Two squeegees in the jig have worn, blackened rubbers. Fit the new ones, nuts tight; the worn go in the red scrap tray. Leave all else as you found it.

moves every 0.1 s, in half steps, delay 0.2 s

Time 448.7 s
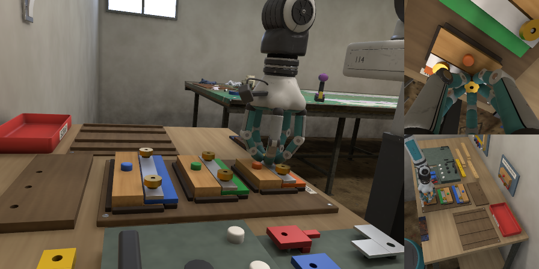C514 R537546385500600500524500597019t500483645i516495645m511514646r490514645l484494646e571389398

R502498501500580500500
R502500501500536502500
Rt499508496i488503494m490490493r508488492l513507492
R500498502500500500500t499506497i491502496m492492494r507490494l511506494
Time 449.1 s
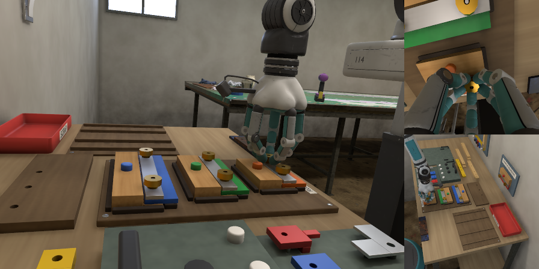C514 R537546385500600500584500554019t500483645i516495645m511514646r490514646l484494646e571388398

Rt499506497i491502495
Rt499506497i491502495r507491494l510506494
Rt500503499i496501498m496496498r503495497l505503497
R501500504498498500500t500499500i500500501m500499500r500499500l501500500
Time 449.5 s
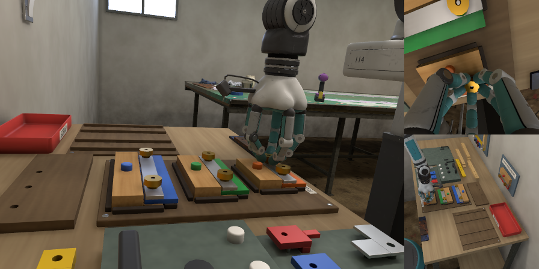C514 R537546385500600500584500554019t500483645i517495646m511515646r490514646l483495646e571388398

Ri501500500m500501500r499500500l500499500
R502500501500498500500m500501500l499500500
R500500502500470500500t500499499i501500499m500501499r500501499l499500499
R500500502500428500500t500498500i501499500m501501500r499501500
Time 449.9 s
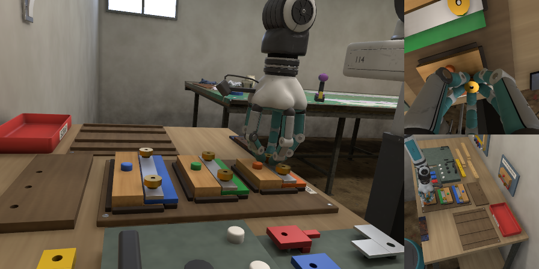C514 R537546385500600500584500555022t500481646i518495646m512516646r489515646l482494646e571388399

R503498503500402500500t500494500i505497500m503504500r497505500l495499500
R503498503500394500500t500494501i507497500m504505500r496507500l493498500
R500498502500394500500t500495501i506498500m503504500l494498501
R500498502500394500500t500497501r498503501
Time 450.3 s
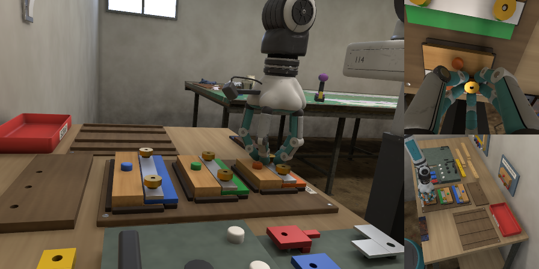C514 R537546385500600500543500590029t500478646i521493646m513518646r487518646l479493646e571389398

R502498501498392500500m501501501
R503498503498392500500
R501498504500394500500
R500498502500394500500
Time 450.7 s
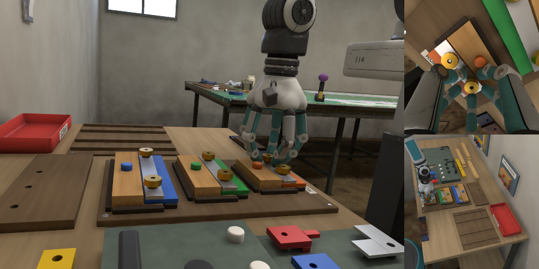C514 R537546385500600500456500590037t500474647i526492646m516521647r484522647l475492646e571388398

R500498502500394500500i500500501
R502498501500394500500
R502498501500392500500
R502498501498392500500
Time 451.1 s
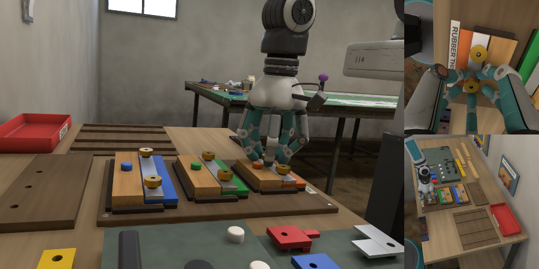C514 R537546385500600500409500541037t500474647i526492646m516521647r484522647l475492646e571388398

R500498502498394500500
R501498504500394500500
R500498502500392500500m501501500
R502498501500392500500
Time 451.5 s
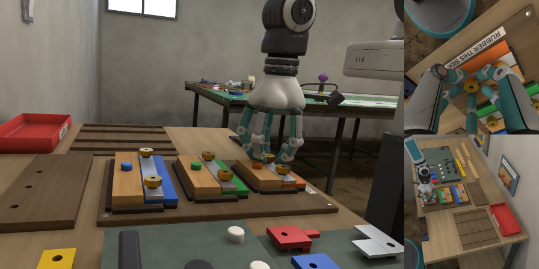C514 R537546385500600500411500454037t500474647i526492647m515521647r484522647l475492646e571388399

R503498503500394502500
R503498503500394502500
R500498502500394500500
R500498502500394500500
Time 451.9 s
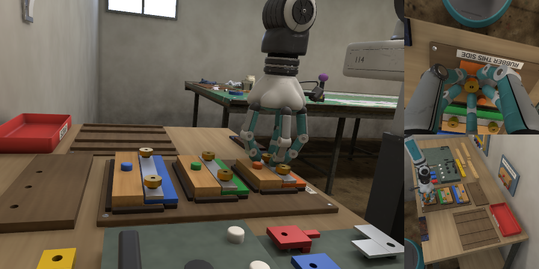C514 R537546385500600500471500404038t500474647i526492647m516522647r484522647l475492646e572388399

R500498502500394500500
R502498501500392500500t500504500i496501500m498497500r502497500l503501500
R502498501500392500500t500507500i493502500m496494500r504494500l506502500
R503500503500414500500t500508500i493502500m494492500r506492500l509503500
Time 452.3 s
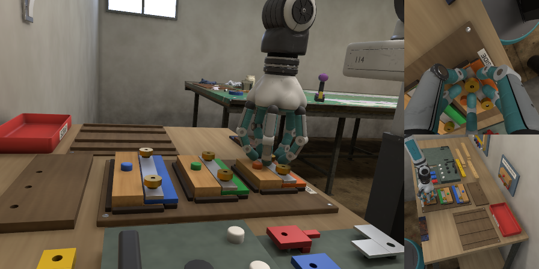C514 R537546385500600500548500412037t500474647i525492647m516522647r485521647l475492647e572388398

R501500504500456500500i494502500m497496500r503495500l505502500
R500498502500490500500t500505500i494502500m496495500r503496500l505502500
Rt500502499i496501498m498497498r503496498l503501498
R502498501498524500500t500506496i491503494m494492495r506491494l508503495
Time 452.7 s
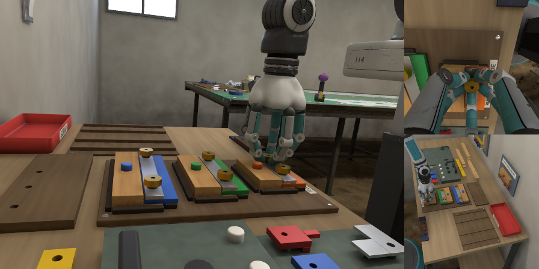C514 R537546385500600500578500438022t500482647i518494648m511516647r489516648l482494647e571388398

R502498501498564500500t500508495i487504492m492490492r509488492l511504493
R501498504500594500500t500508495r508489492l511503494
R501498504500604500500t500508496i488505493m492491493r508489492l511502494
R500498502500606500500t500510495i486507492m491489492r510487491l514503493
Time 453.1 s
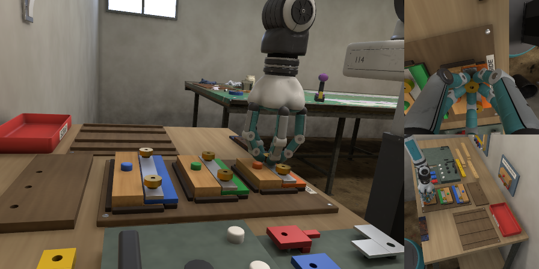C514 R537546385500600500547500412019t500483646i517493646m511514646r490514647l483495646e571388399

R500498502500608500500t500511494i484507490m490487491r511486490l515503491
R500496502500608500500
R502496501500608500500i484508490
R502498501500606500500m489487491
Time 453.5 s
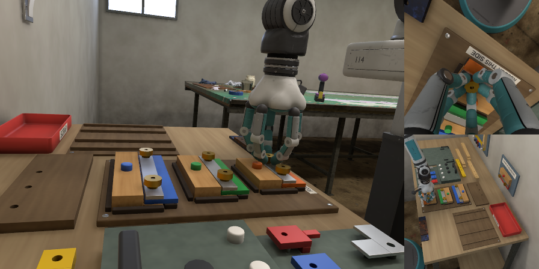C514 R537546385500600500469500405019t500483646i517494646m511514646r490514646l484495645e571388398

R500498502500606500500
R500498502500608500500
R500498502500608500500
R503498503498606500500
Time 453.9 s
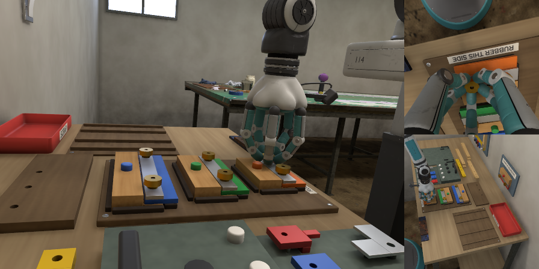C514 R537546385500600500410500456019t500483646i517494646m511514646r490514646l484495645e571388398

R503498503498606500500
R502498501500608500500
R500496502500608500500
R500496502500606500500i484509490l515502492
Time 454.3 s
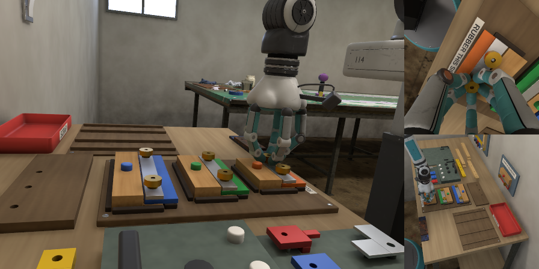C514 R537546385500600500406500533019t500483646i517494646m510514646r490514646l484495645e571388398

R500498502500606500500
R502498501500608500500
R503498503498608500500
R501498504498606500500
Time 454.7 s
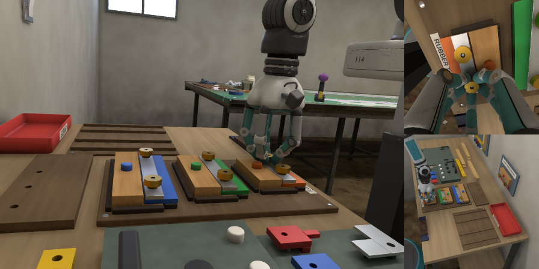C514 R537546385500600500458500591019t500483646i517494646m510514646r489514646l484495645e571389398

R500496502500606500500
R500496502500606500500
R502498501500608500500
R503498503500608500500
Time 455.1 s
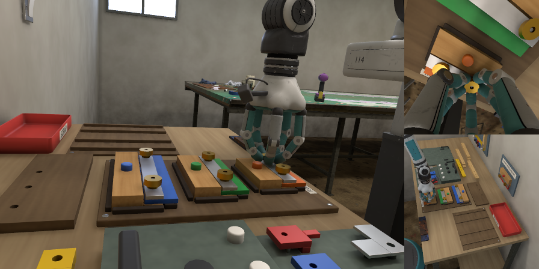C514 R537546385500600500526500597019t500483646i517494646m510514646r489514646l484495645e571388398

R500496502500594500500
R500496502500554500500
hold
hold
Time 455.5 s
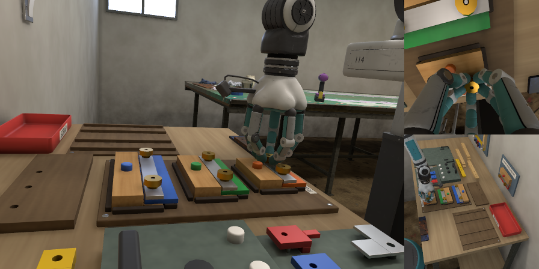C514 R537546385500600500583500556019t500483646i517494646m510514646r489514646l484495645e571388398

Rt500510495i486507491m491488492r511488491l513502493
Rt500505497i493503496m496495496r505494496l506501497
R503498503500498500500t500499500i500500501m500500501r500500501l500500501
R503498503500490500500i501500500m500501500r500501500l499500500
R502498501498454500500r500501500
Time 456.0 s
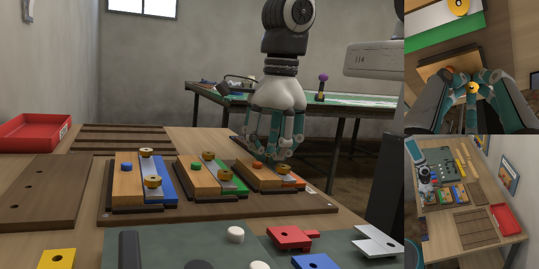C514 R537546385500600500584500554020t500483646i517494646m510514646r489514646l483495646e571388398

R500498502498416500500t500500499i501500499m500500499r500500499l499500499
R500498502500396500500t500498499i501499499m501501499r499501499l498499499
R500498502500392500500t500494500i505498500m504504499r497505499l494498500
R500498502500392500500t500493501i506498501m506506500r496506500l492498501
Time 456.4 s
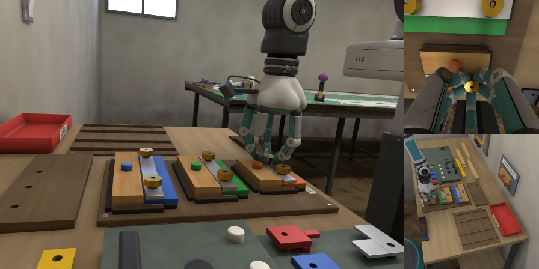C514 R537546385500600500545500589024t500481646i519494646m511517646r488515647l481494646e571388398

R503498503500394500500m505505500r497505500l494498501
R503498503498394500500m502502501
R502498501498394500500t500499500i502500500
R500498502500394500500
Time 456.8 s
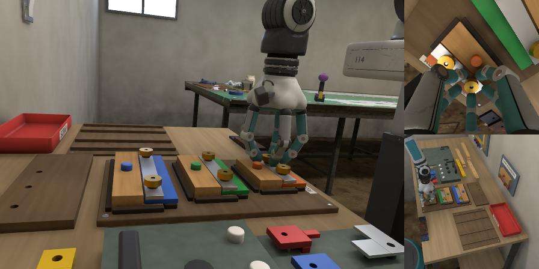C514 R537546385500600500477500597037t500474646i524492647m516522646r484521646l475492646e571388398

R500498502500392500500
R502498501500392500500
R503498503500394500500
R501498504500394500500
